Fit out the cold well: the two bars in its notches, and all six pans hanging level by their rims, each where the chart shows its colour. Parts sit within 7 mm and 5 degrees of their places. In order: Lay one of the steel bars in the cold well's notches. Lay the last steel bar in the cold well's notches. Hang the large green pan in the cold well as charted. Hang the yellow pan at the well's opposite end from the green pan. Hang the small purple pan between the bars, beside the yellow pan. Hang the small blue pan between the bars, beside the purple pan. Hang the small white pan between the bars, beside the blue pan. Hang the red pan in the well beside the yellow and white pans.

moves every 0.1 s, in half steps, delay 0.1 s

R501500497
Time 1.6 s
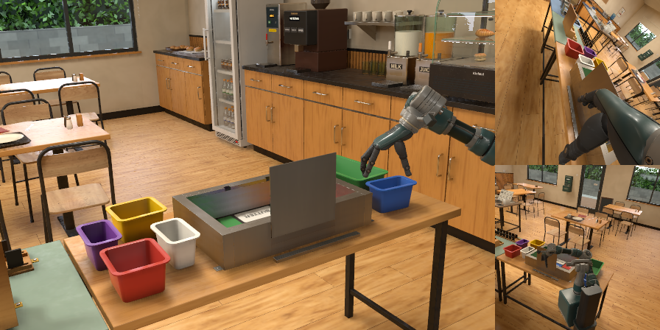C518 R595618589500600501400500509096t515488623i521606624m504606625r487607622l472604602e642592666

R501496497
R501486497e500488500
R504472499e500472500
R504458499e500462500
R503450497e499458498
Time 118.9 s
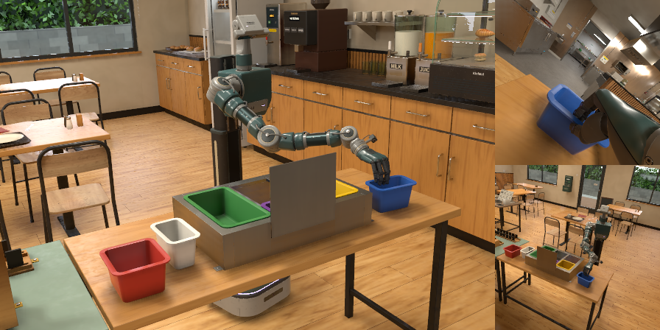C518 R625665700522592467550460423000t516538624i521553626m505552624r487549622l472550609e521637760

hold
R496478505
R495454511
R490430520500500500500e492490484
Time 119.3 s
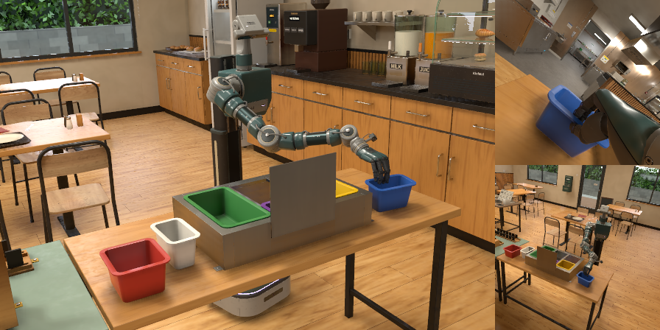C518 R625664701522592467550461423000t516538624i521553626m505552624r488549622l472550609e521637759

R485418531
R477412542
R471412553t499516494i499486494r500498499
R470414559
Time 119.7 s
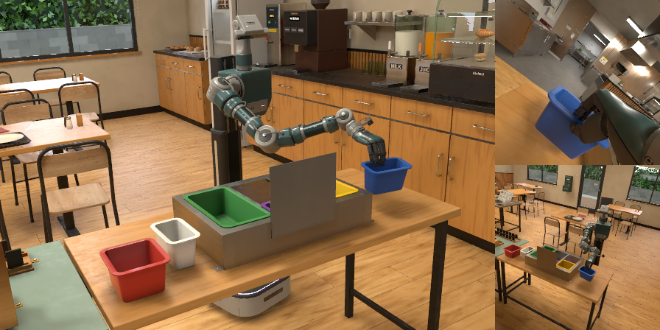C518 R622649706522592467550461423000t516538624i521553626m505552624r488548621l472550609e518636756

R467418563
R467426563
R467438560e499496494
R470452555e498496496
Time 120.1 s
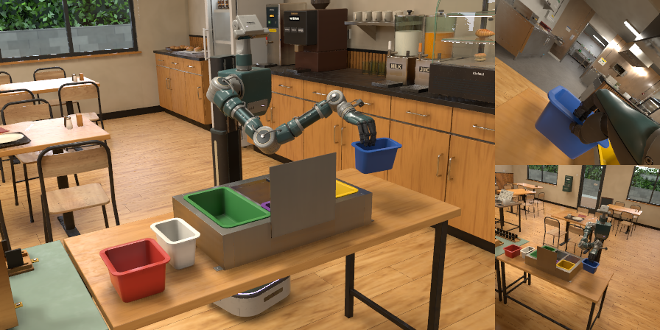C518 R615631719522592467550461423000t516538624i521553626m505552624r487548621l472550609e517637756

R475468546
R486484529
hold
hold
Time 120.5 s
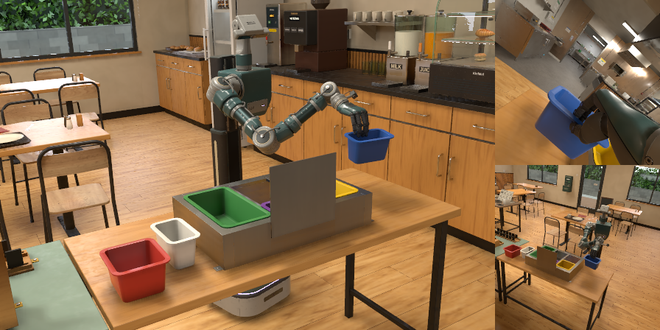C518 R610626726522592467550461423000t516538624i521553626m505552624r487548621l472550609e516637755

R500498503
hold
B500496498
Rt498516494m500499500r501497499l502499499 B500488495
B501479492
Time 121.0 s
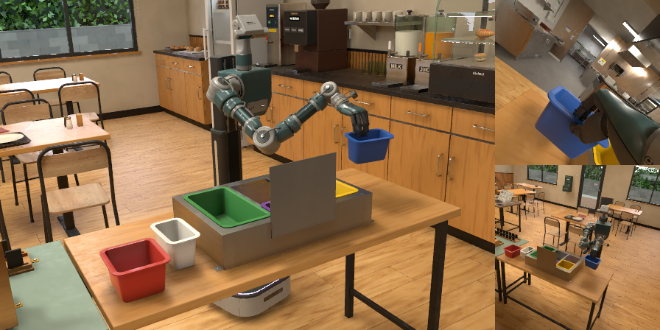C518 R610626726522592467550461423000t516538624i521553626m505552624r487548621l472550609e516637755

B501471488
B500463485
Ri499485494l501500500 B500456482
B500450480
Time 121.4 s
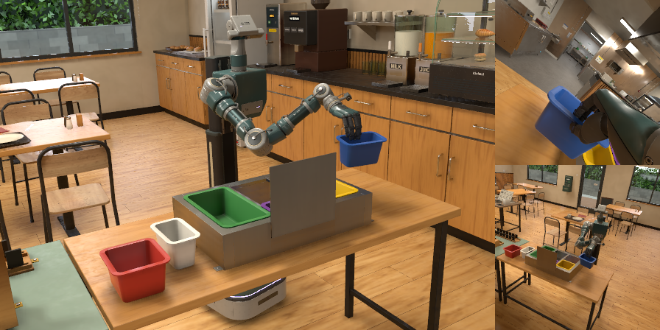C518 R601626717521592467548461421000t516538624i521553626m505552624r488548622l473550609e505637747

B500446478
Ri496487495l500499500 B500443476
B500441475
B500439475
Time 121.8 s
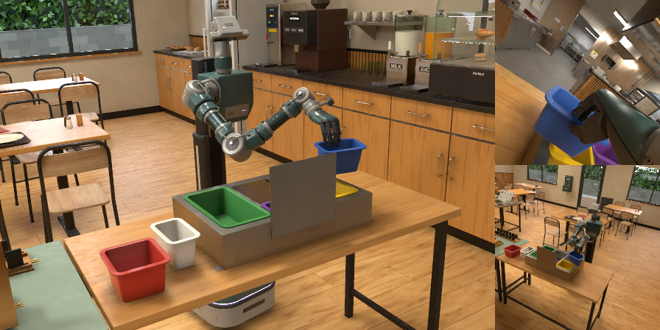C518 R574626693519592466542461418000t516537624i524551626m505551624r488549622l473552609e483637731

B500439475
Ri498486494r500496498l501498499 B500441476
B500444477
B500447478
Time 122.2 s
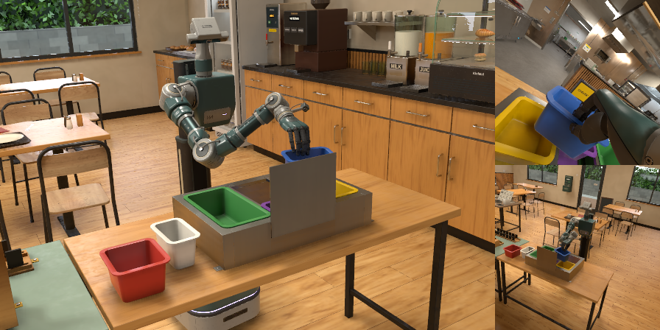C518 R544626669516592464536461415000t515537624i522552626m505551624r488549622l473551610e457637714

B500452480
B500458482
B501465486
Ri497486494m499500500r501495498l500499500 B501472489
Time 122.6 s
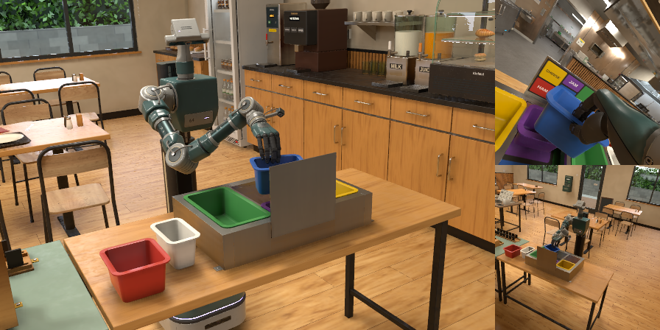C518 R519626652514592464531461413000t515537624i523552626m505551624r487548622l473551609e434637702

B501480492
B500489495
Ri498486493m500498498r501496498
hold
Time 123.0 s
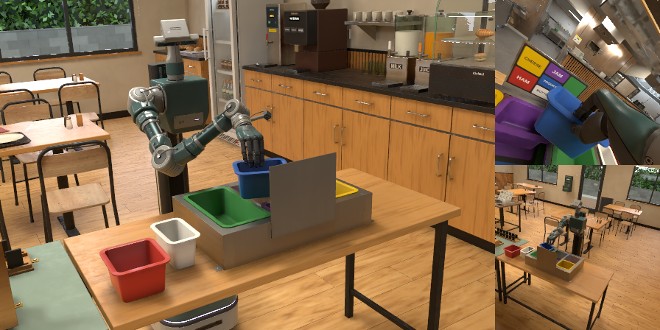C518 R508626645513592463529461413000t515537624i521552626m504552624r487548622l472551609e424637697

hold
hold
hold
Rt499516494i501484493
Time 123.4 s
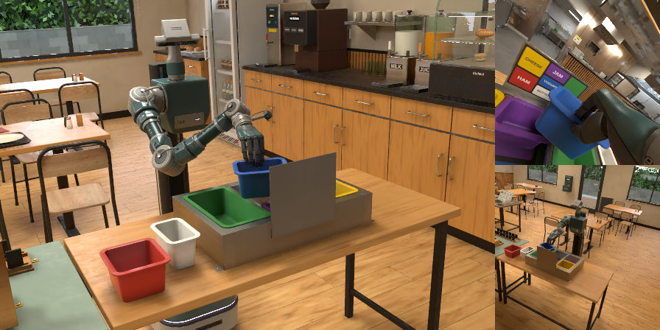C518 R508626646513592463529461413000t515538624i519552625m504551623r487548622l472550609e424637697

hold
hold
R503498525498492499500i496487494m501499500
R507500548494482498500e476510495
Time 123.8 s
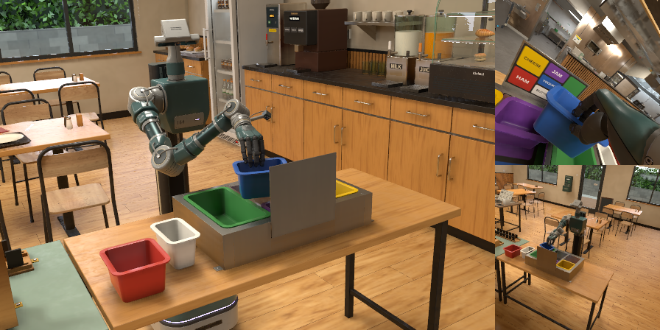C518 R508626645513592463529461413000t516537624i524551625m504551623r487548622l473551609e424637697

R510504568492472499500e461512489
R513510578490466498500i499485494r502496498l500498499e461518495
R513518582491464496500e465530508
R512524580493466497500e465534512
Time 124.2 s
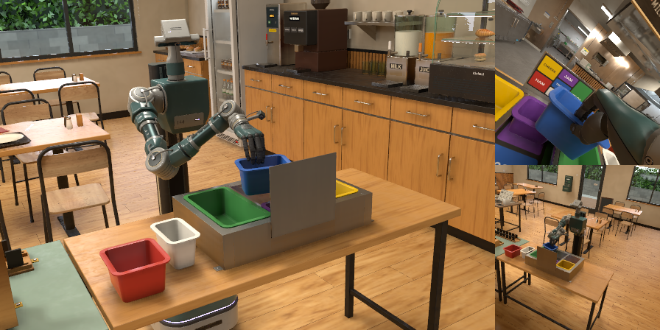C518 R509626655519590461541457419000t514537623i519552625m505551624r487548622l472550609e418640696

R509524564494472500500t501516495i503483493m500498499
R506520545496480499500
R504512527496488499500
R502506516498492499500t501517494i501485493m500499499r500497498l499500500
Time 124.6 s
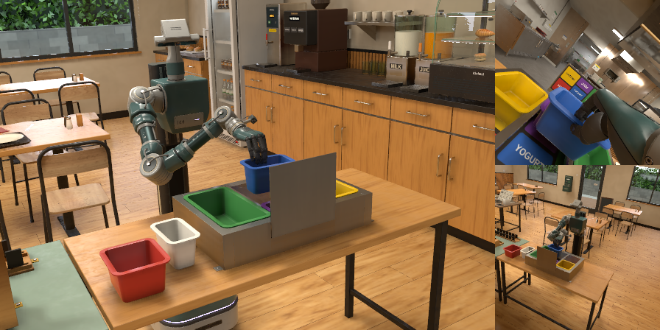C518 R512631670530588462557452433000t514537624i519552626m505551624r488547621l472549609e412646698

R503502510
R502502507500498500500i498487494
Rt497518493i493491496l500499500
hold
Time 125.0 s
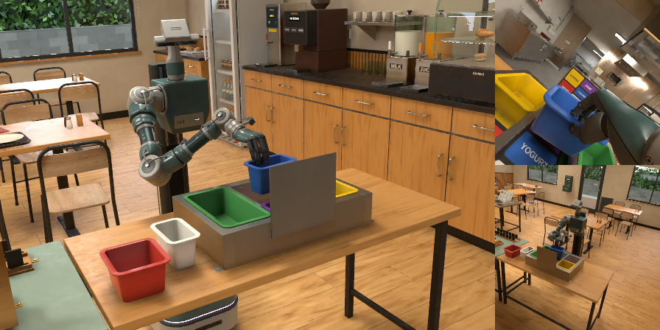C518 R512632672532587463559451436000t517535624i527549625m505551623r487548622l472551609e411647699

Rt498517494i497487494r501496498l502498500
Ri499485493m500499500
R501500503
R502516501498504499500
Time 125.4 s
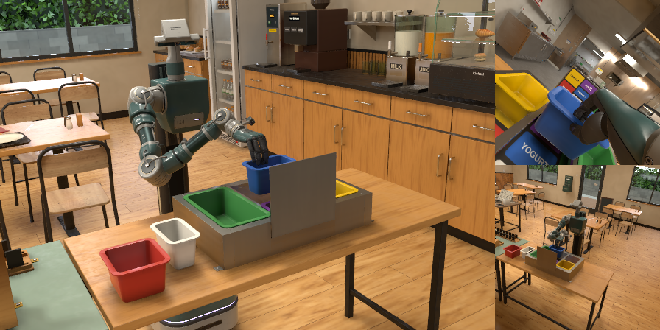C518 R512632672532587463559451436000t515537624i521552625m504551623r487548621l472550610e411647699

R500538500499506497500
R500564500499506497500
R500580500498506499500
R502586501e476530523
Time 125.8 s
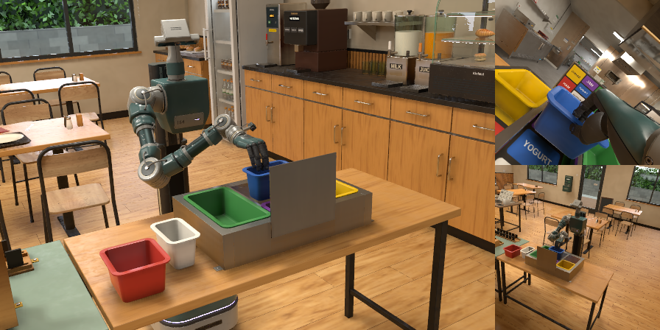C518 R512640671531587461557450434000t515536624i522551625m504551624r488548621l472550610e409651701

R501580503
R500564500
R500546500
R503526499
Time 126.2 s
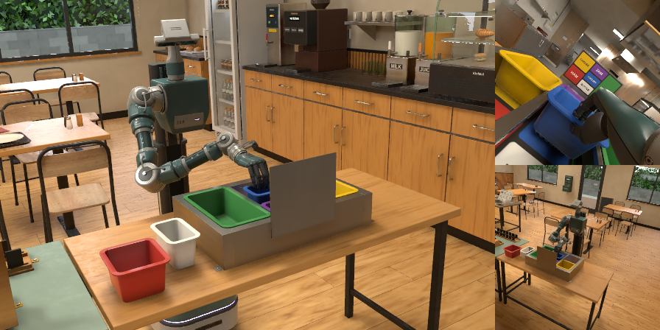C518 R512656671531587460556450434000t515536624i522551625m504551624r488548621l472550610e404656706

R502512501
R502504501
hold
R502500501
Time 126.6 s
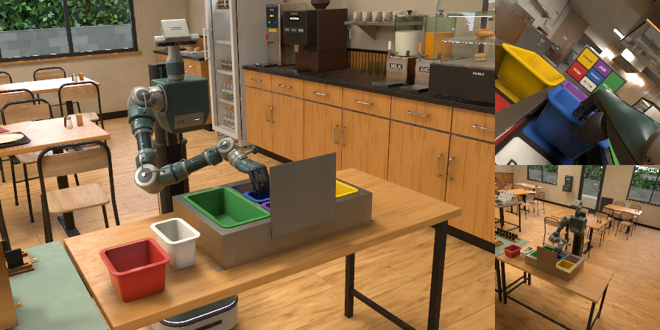C518 R513660670531587460556450434000t515536624i522551625m504551624r488548621l472550610e403658707

hold
hold
hold
R501502503t499508498i498493498r500498499
R503504503t500499500i500499500m500499500r500499500l500500501
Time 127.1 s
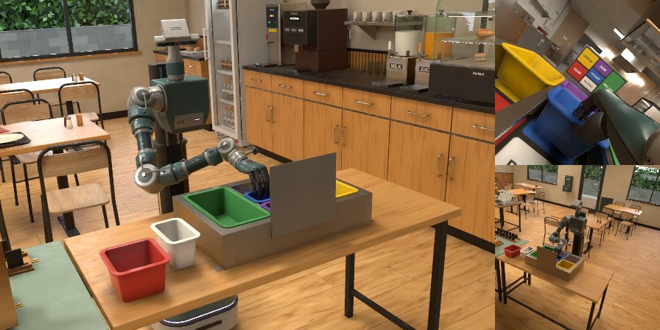C518 R513660670531587460556450434000t515536624i522551625m504551624r488548621l472550610e404658707

R503504503500498500500i500501500m500501500r500501500l500501500
Rt500499500i501501499m500502500r500502500l501501500
Rt500498500i500502499m500503500r500503500l499505500
Rt500497500i500503500m500504500r500504500l500504500
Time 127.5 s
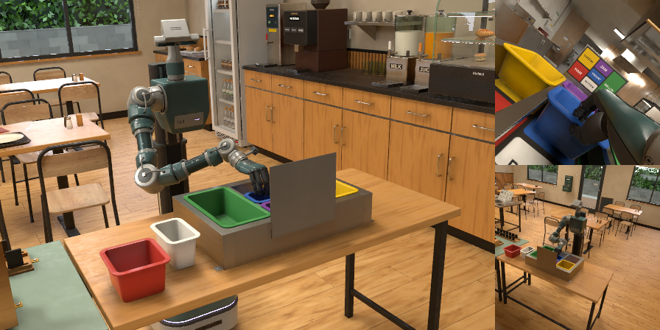C518 R513661670531587461556450434003t515535624i522553626m504552624r487549621l473550610e404658707

R499498504t500491500i501515501m500511501r500513500l499512500
R497494507t500490500i500514500m500513501r500519501l501516499
R496490511t500493500i499511499m500512501r500515500l500515500
R496488511t500498500i498504499l500509499
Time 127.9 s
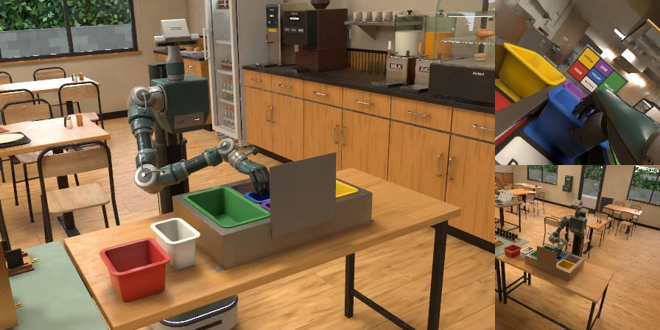C518 R513661671531587461556450434021t515527624i523564626m504562624r487560622l472561610e403658707

R497490507i499501500l500504500
Rr500501500
hold
hold
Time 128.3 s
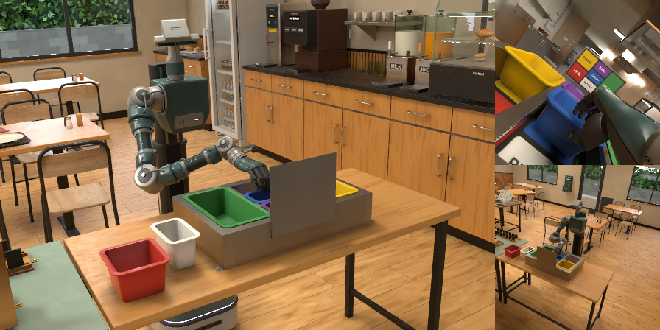C518 R512659672531587461556450434028t515525624i521568625m504568625r487569621l472571610e403658707

hold
hold
R501500503
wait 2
R497478501
R491456496
R474446485e487478473
R454452475e465476469
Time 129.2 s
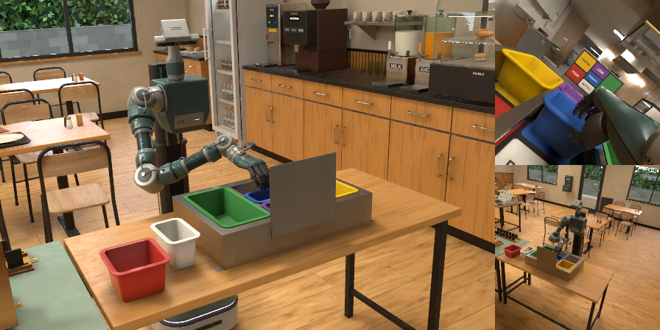C518 R512655671531587461556450434028t515525624i521568625m504568625r487569622l472571610e404657706

R430466460502500501500
R414480451504500501500
R405492446503500503500
R403494445503500503500
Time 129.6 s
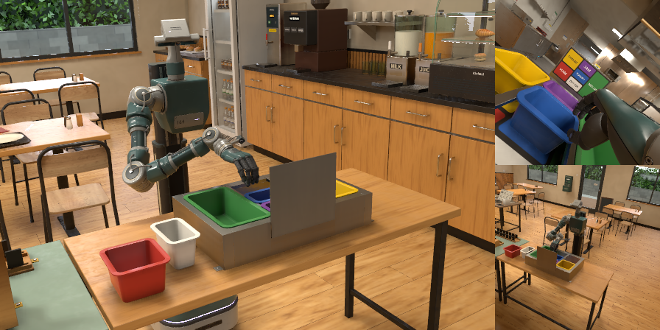C518 R498648663531587462556451433028t515525624i521568625m504568625r487569622l472571610e392653701

R402496442503500503500e400470487
R402496442504500501500e399462489
R402498442504500501500
R402496442503500503500
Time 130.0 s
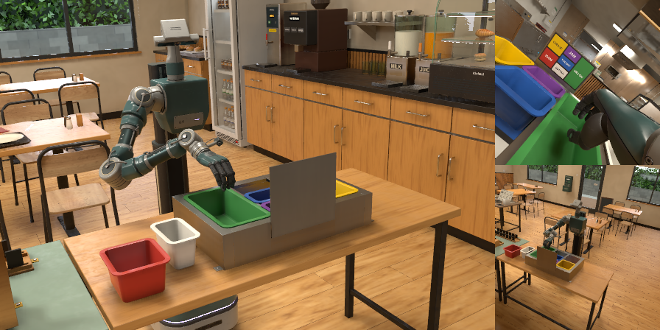C518 R478647651529588464557453432028t515525624i521568625m504568625r487569622l472571610e372647698

R402496442503500503500
R402498442503500503500
R404504443506500502500
R404506443
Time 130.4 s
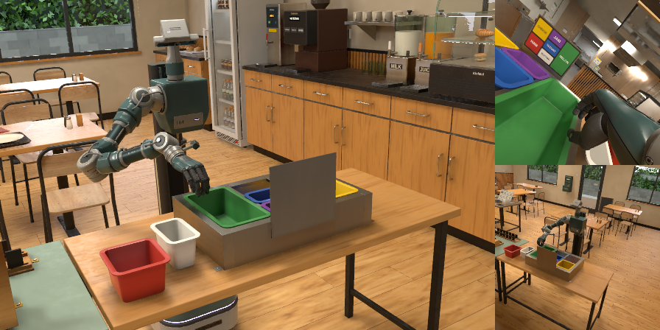C518 R457647638528590466558456431028t515525624i521568625m504568625r487569622l472571610e354638699

R409516447504500501500
R418524453503500503500
R437526463
R456522474
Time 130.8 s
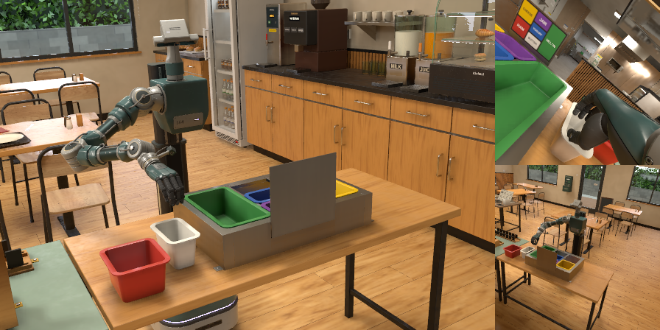C518 R438650627527591469558459430028t515525624i521568625m504568625r487569622l472571610e340629703

R475516488502500501500
R485510494
R493504497
hold
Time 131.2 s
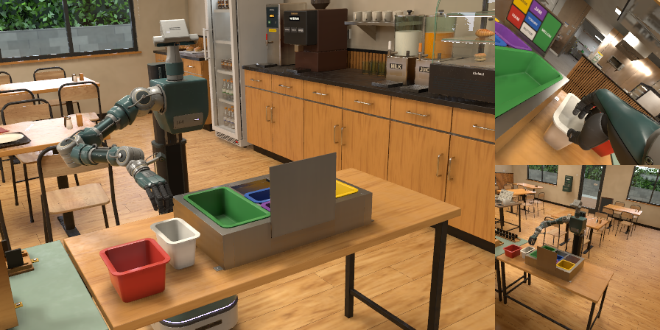C518 R431654623527591470558460429028t515525624i521568625m504568625r487569622l472571610e337626704

hold
hold
R500512500
R497526497
R495538496500502500500
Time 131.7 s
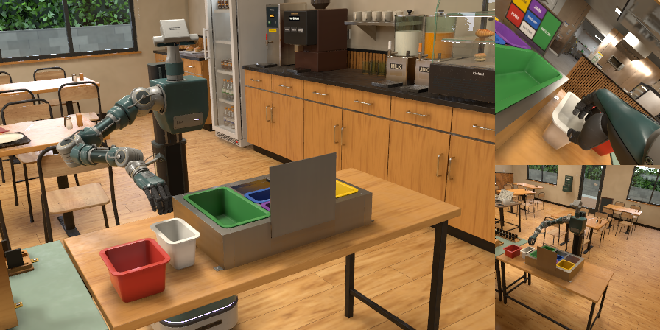C518 R431655622527591470558460429028t515525624i521568625m504568625r487569622l472571610e337626704

R497540497
R500536500
R500530500t500502500i500498500m500498500r500497500l500497500
R501518498t500505500i500495500m500496500r500495500l500495500
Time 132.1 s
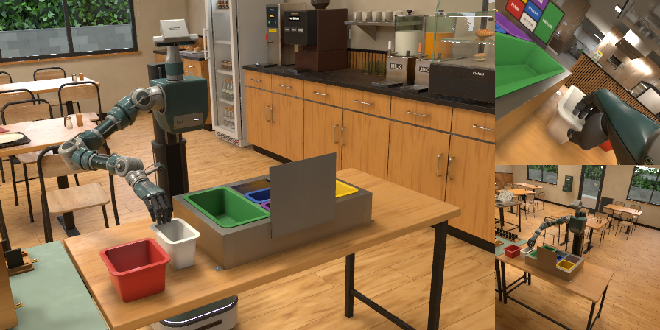C518 R430663621526592470558460429028t515525624i521568625m504568625r487569622l472571610e338629705

R506506496l500495500e507498494
R507498494t500504500i500495500m500496500r500495500l500494500
Rt500504500i500495500m500496500r500495500l500494500
R502498501i500495500m500496500r500495500l500494500
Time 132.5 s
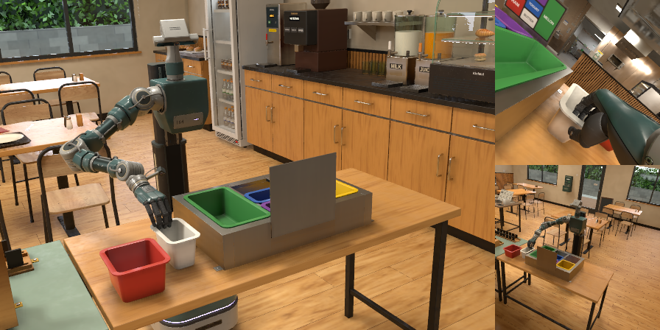C518 R430666620526592469558460429020t515530624i521564625m504565625r487564622l472566610e339630705

Rt500504500i500495500m500496500r500495500l500494500
Rt500504500i500495500m500496500r500495500l500494500
Ri500495500m500496500r500495500l501493499
Rt499504500i500495500m500496500r500495500l501494499
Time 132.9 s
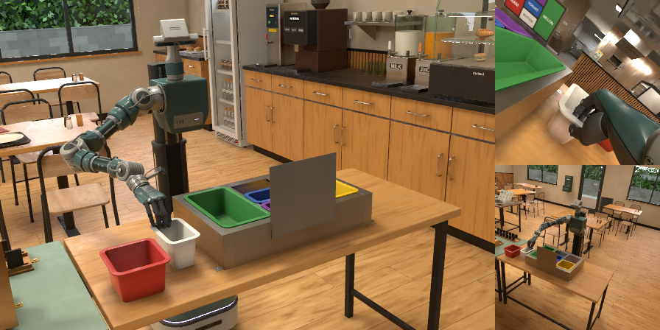C518 R431665619526591469558460429009t516534624i521557626m504559625r487557622l472559610e339630705

Rt499499500i500499499m500496500r500495500
R501502503500500500500i500500499m500496500
Rm500496500
Rt500503499i500499500m500501500r500498500l501497500
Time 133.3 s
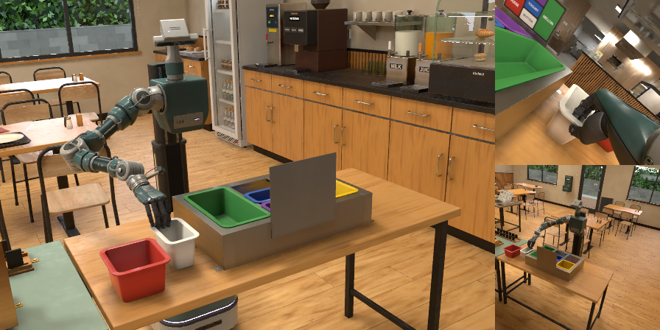C518 R431665619526591469558459429007t515534625i521556625m504554625r487552622l472555609e339630704

R502504505t501511497i499495498m500500499
R502506505t502518494i499491497m500498498l501498500
Rt502521493i499489496m500496498r501497498
Rl502498499
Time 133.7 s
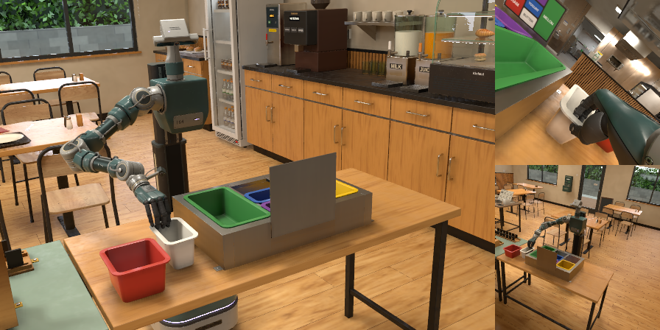C518 R431665619526591468558459429003t515536624i521555625m504554624r487551622l471554610e339630705

Rt501517494i499488495r501496498
Rt501516494m500496498
hold
Rl502498499
R502500505
R502478505503498499500
R501450503503496499500
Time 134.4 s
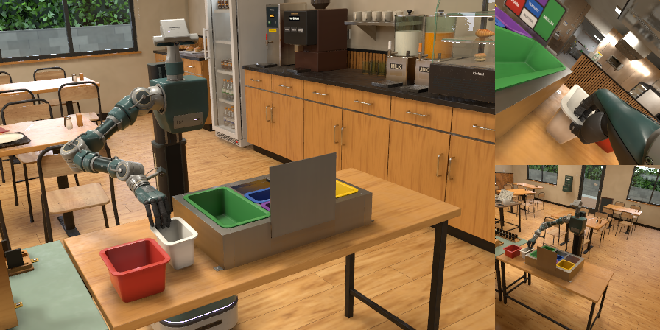C518 R431665619526591468558459430001t516538624i520555625m504553624r487550622l471553609e339630705

R499418502503488499500
R499402502503480499500
R499390502501472498500t499513495
R499388502500466496500
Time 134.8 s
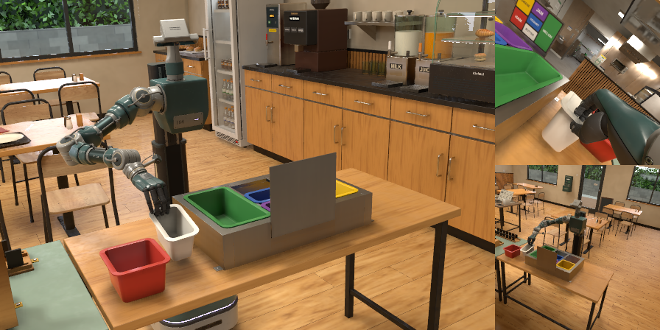C518 R431654619528591471562459433000t516540623i520555625m504553624r488549621l473552609e337622702

R502390507500460496500
R505398515500458496500
R512418535500458496500
R519442557500458496500
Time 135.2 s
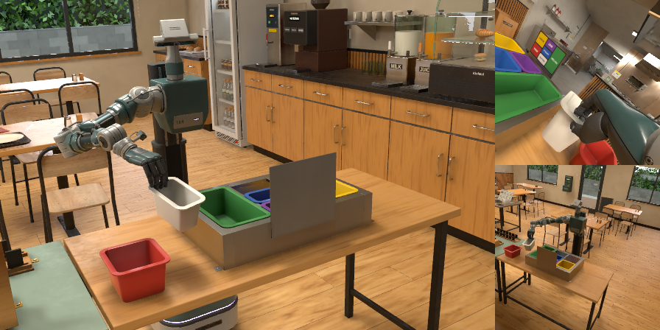C518 R431629620537590480577457452000t516540623i520555625m504553624r488549621l473552609e338616698

R528468582500458496500
R533484597500460496500
R537494604501460496500
R537496604501460496500
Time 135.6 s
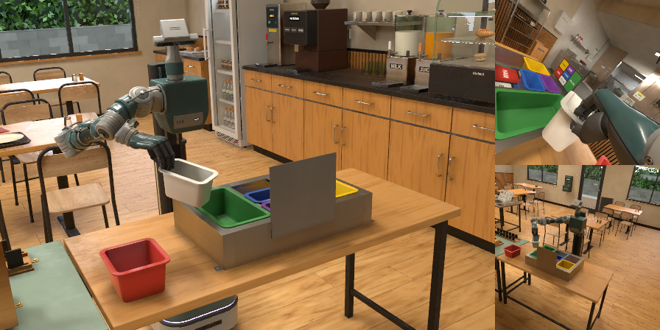C518 R436621635544589491586455477000t516540623i520555625m504553624r488549621l473552609e339616698

R544498601501458496500
R553500589500460496500
R567500571500460496500
R580500553501460496500t498513495i500488495l499500501
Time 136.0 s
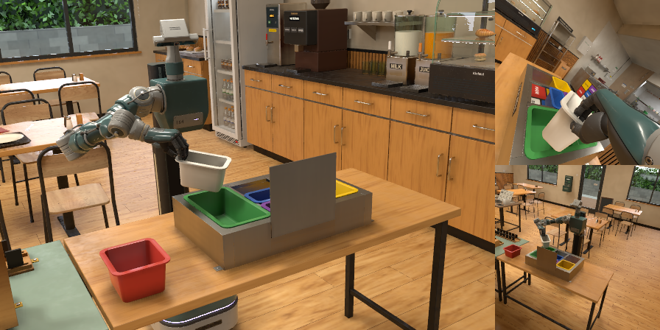C518 R444621653547588502588453499000t516540623i520555625m504553624r488549621l473552609e341619697

R596498535501460496500e602526452
R606500526500460496500
R604504526500460496500
R598514530500460496500
